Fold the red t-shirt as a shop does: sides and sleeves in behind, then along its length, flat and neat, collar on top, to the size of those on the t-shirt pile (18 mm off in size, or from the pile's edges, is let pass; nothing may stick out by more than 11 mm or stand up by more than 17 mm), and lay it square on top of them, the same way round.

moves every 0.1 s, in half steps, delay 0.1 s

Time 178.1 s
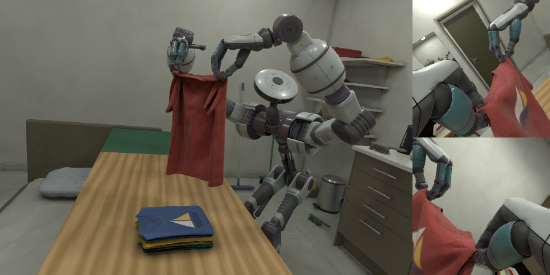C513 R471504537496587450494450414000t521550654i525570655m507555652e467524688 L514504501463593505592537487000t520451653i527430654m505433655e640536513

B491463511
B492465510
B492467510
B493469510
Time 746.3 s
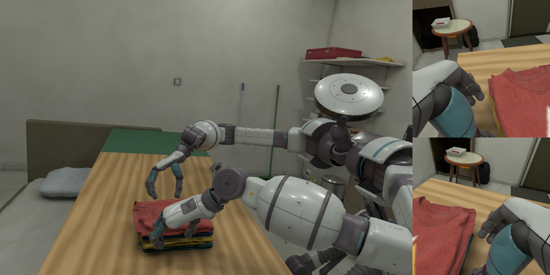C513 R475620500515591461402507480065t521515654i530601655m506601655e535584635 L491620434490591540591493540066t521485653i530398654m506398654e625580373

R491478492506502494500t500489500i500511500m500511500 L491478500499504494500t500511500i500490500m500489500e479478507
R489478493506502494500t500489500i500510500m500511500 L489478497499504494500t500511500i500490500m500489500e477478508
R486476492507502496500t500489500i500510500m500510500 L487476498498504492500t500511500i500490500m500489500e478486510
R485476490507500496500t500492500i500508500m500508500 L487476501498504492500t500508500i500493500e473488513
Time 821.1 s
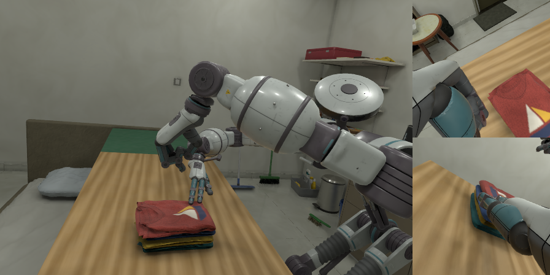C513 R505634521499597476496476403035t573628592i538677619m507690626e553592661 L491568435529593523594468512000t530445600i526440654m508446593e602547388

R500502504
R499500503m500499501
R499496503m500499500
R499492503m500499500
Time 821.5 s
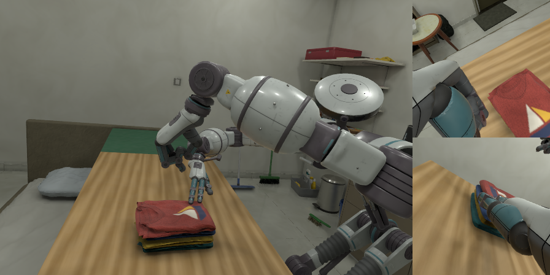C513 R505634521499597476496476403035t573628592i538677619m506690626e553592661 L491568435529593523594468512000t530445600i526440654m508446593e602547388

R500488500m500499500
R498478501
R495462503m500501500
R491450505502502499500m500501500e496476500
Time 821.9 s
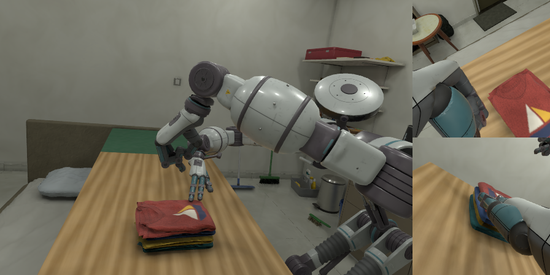C513 R504631522499597476496476403034t573628592i538677619m506689626e553591661 L491568435529593523594468512000t530445600i526440654m508446593e602547388

R491444505503506498500e493466499
R491442508508510498500
R490440510514516497500
R487438514519520496500
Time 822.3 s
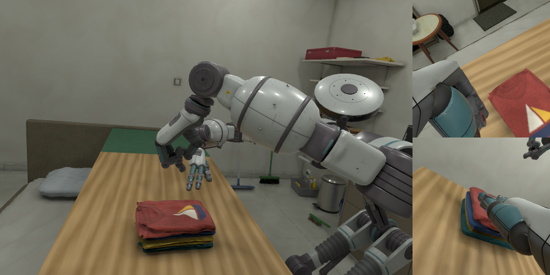C513 R502619523499598480491480402035t573628592i538677619m506690626e552586661 L491568435529593523594468512000t530445600i526440654m508446593e602547388

R488438519520524495500
R490442522520524495500
R491450526518522495500e494454494
R492460527518520495500
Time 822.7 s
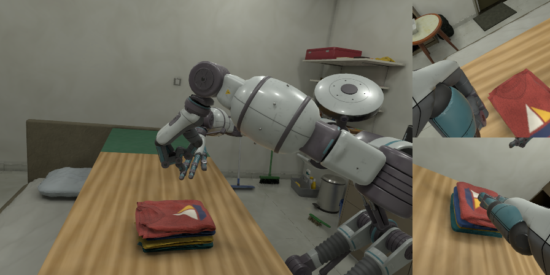C513 R500607528500600494475494403035t573628592i538677619m506690626e550577659 L491568435529593523594468512000t530445600i526440654m508446593e602547388

R491470528517520497500
R494480526515518498500
R494486522512514498500
R496492518510510497500
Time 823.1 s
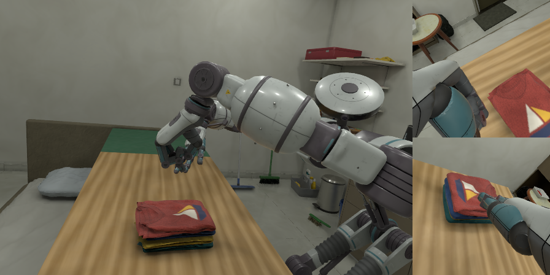C513 R499602534502600504462505408035t573628592i538677619m506690626e549570659 L491568435529593523594468512000t530445600i526440654m508446593e602546388

hold
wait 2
Lt499500502i500498501
Lt499500515i499482504m500498510
Lt496518543i497458505m499489535
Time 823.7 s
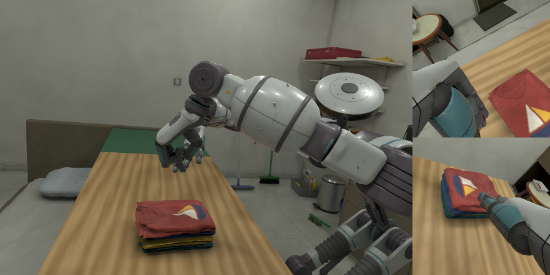C513 R498601536504600508459508409035t573628592i538677619m506690626e549568659 L491568435529593523594468512000t530445600i526439654m508446593e602546388

Lt493551550i499446501m498456555
Lt493565532i504454498m498431546
Lt497543510i503475496m499440521
Lt499521498i505485496
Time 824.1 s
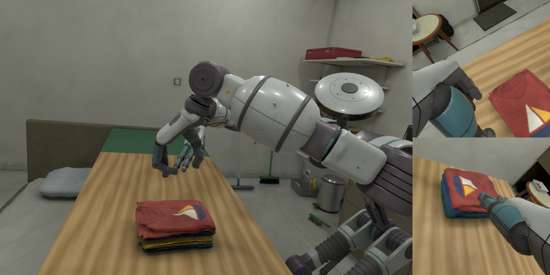C513 R498601536503600508459508409035t573628592i538677619m506690626e549568659 L491568435529593523594468512076t523491654i525385657m506404652e602546388

Lt499508498m500488499
hold
Lm500498500
L497504499t500494501i500507501m500505500
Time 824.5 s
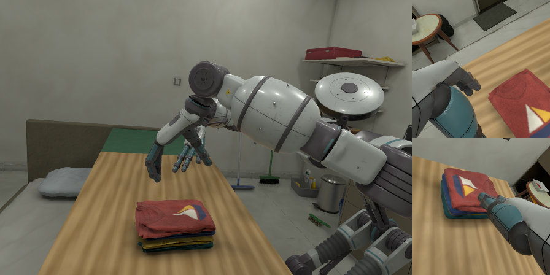C513 R498601536503600508459508409035t573628592i538677619m506690626e549568659 L491568435529593523594468512119t521513652i530371653m506370654e602546388

L491510500499498498500t500490501i500511501m500508500
L484518500498498497500t500489501i500512501m500511500
L479524500498496497500t500490500i500510500m500510500
L478530498498496497500t500490500i500510500m500510500
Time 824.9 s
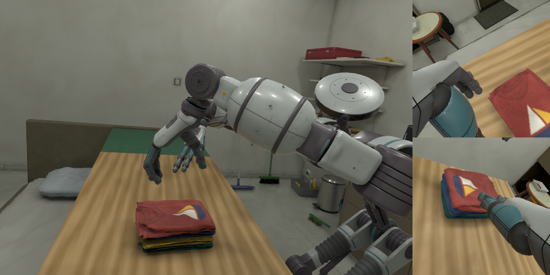C513 R498601536503600508459508409035t573628592i538677619m506690626e549568658 L489571435530593522593467514100t522502653i530383655m506380654e601547389

L478534498498496497500t500489500i500510500m500510500
L477538499498496497500t500495500i500505500m500511500
Re500498500 L475542500498494497500t500496500i500505500m500505500e482508513
L477546499497494495500t500497500m500505500e485510513
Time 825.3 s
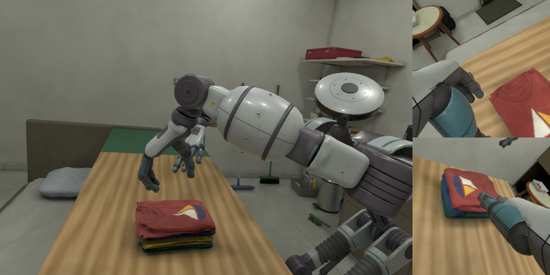C513 R498601536503600508459508409035t573628592i538677619m506690626e549568658 L485578435532592522592464517078t522492653i530394655m506393654e597549391

L478548498497494495500t500496500e482512513
L482552501497494495500i500502500m500502500e487516510
L484552500498492497500t500488500i500509500m500504500
L488552500498494497500t499500500i500501500m500501500
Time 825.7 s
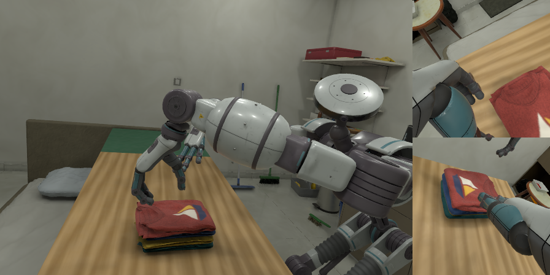C513 R498601536503600508459508409035t573628592i538677619m506690626e549569659 L480588435534591522590461522070t522487653i530398655m506396654e593551394

L491552500498496497500t500502500i500497500
L492550502498498497500
L496552505m500499500
L497548506499500498500e494516501
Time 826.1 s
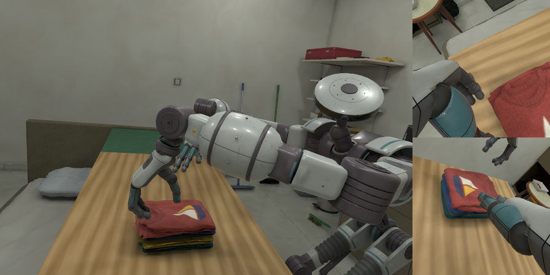C513 R498601536503600508459508409035t573628592i538677619m506690626e549569659 L479598435536591522588459525069t521487653i530397655m506397654e591556395

Re500496500 L499544507499500498500e500510500
L499538507499500498500
L499530507
L500528504
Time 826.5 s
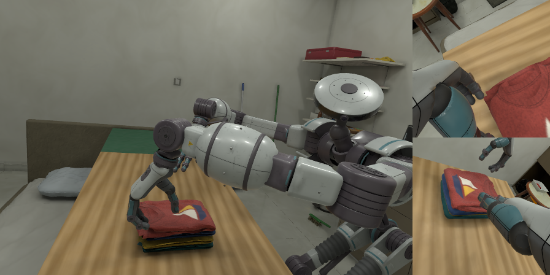C513 R498601536503600508459508409035t573628592i538677619m506690626e549568659 L478607436537590522587458525070t521487653i530397655m506397654e590558395

hold
hold
hold
hold
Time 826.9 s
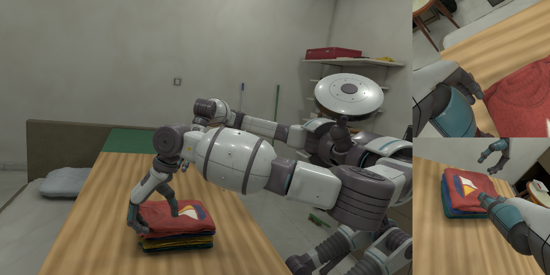C513 R498601536504600508459508409035t573628592i538677619m506690626e549568659 L478610437537590522587458525070t521487653i530397655m506397654e590560395

hold
hold
L502500499
hold
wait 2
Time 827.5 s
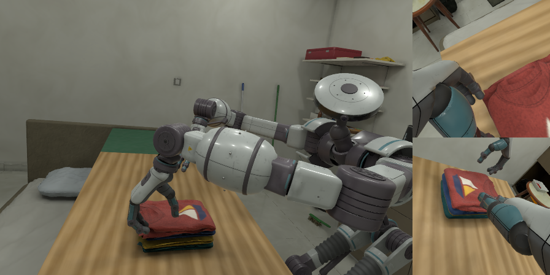C513 R498601536503600508459508409035t573628592i538677619m506690626e549568659 L479609437537590522587458525070t521487653i530397655m506397654e590560395

L500502500
L500506500
L503510501
L504510500
L504512500
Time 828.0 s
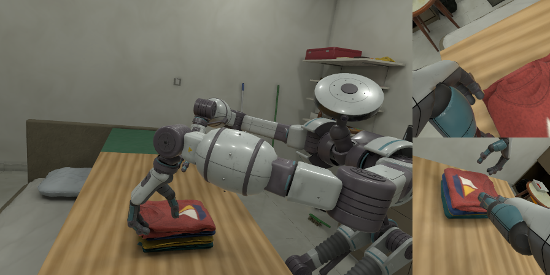C513 R498601536503600508459508409035t573628592i538677619m506690626e549568659 L479610437537590522587458525070t521487653i530397655m506397654e590561395

L502512499
L500514500
L500514500
L501514502
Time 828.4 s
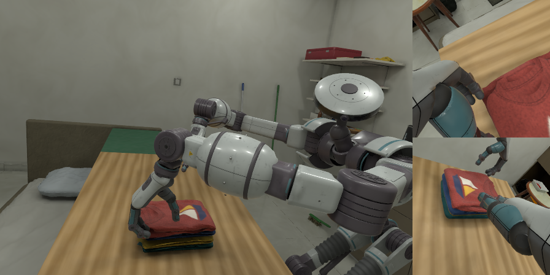C513 R498601536503600508459508409035t573628592i538677619m506690626e549568659 L479613436537590521587458525070t521487653i530397655m506397654e591562394

L501512502
L502512503
L502510503
L500508504
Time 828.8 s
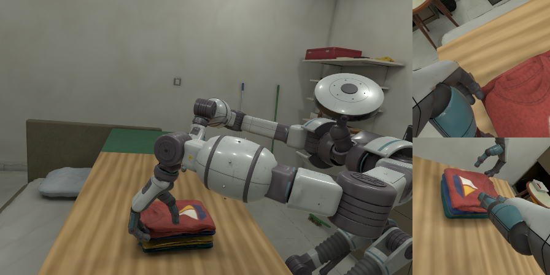C513 R498601536503600508459508409035t573628592i538677619m506690626e549568659 L480616437537590522587458525070t521487653i530397655m506397654e591564394

L498506505
L498504505
L498500504
L498500504
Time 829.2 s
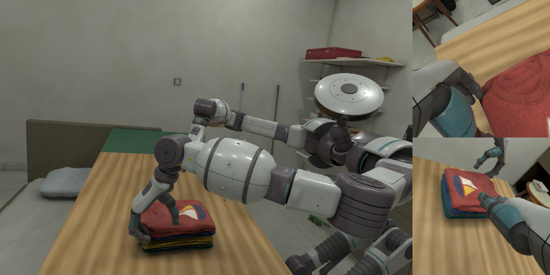C513 R498601536503600508459508409035t573628592i538677619m506690626e549568659 L479617438537590522587458525070t521487653i530397655m506397654e591564394

L498500505
L497500506
L497500506
L497500506
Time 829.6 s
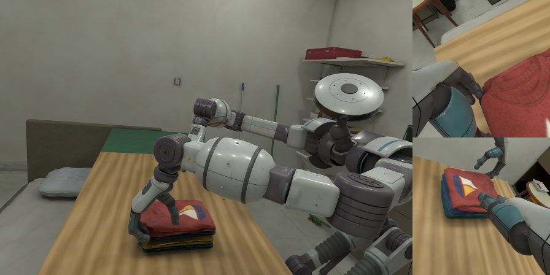C513 R498601536503600508459508409035t573628592i538677619m506690626e549568659 L479617439537590522587458525070t521487653i530397655m506397654e590564395

L499500507
L498500508
hold
L498502505
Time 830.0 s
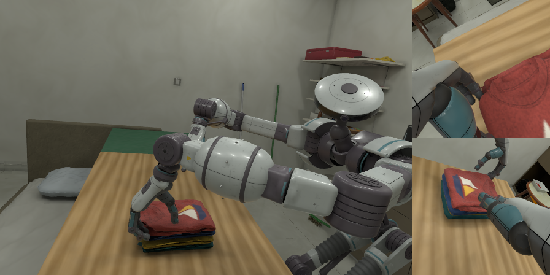C513 R498601536503600508459508409035t573628592i538677619m506690626e549568659 L478617440537590521587458525070t521487653i530396655m506397654e589564395

hold
L499502503
L499502503
hold
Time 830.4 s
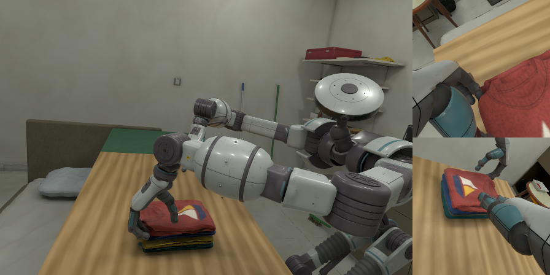C513 R498601536503600508459508409035t573628592i538677619m506690626e549568659 L478617441537590521587458525070t521487653i529397655m506397654e589564396

Li501500500
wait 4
L497498499
L497494499
L495488498
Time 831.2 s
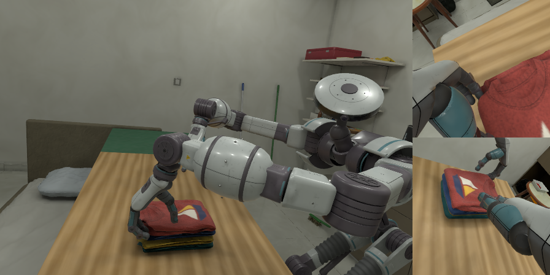C513 R498601536503600508459508409035t573628592i538677619m506690626e549568659 L478617441537590521587458525069t521487653i530397655m506397654e589564396

L492486498e491486508
L488484495
L488484495
L490480494
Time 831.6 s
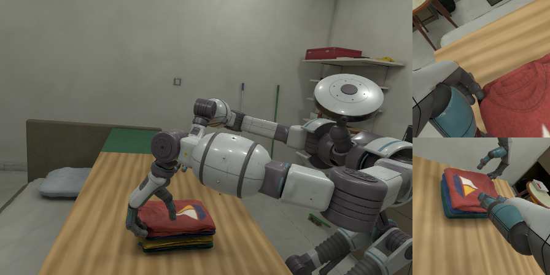C513 R498601536504600508459508409035t573628592i538677619m506690626e549569659 L476614440537590521587458525070t521487653i530397655m506397654e588562397

L492482493
L493482492
L493482492
L493482492
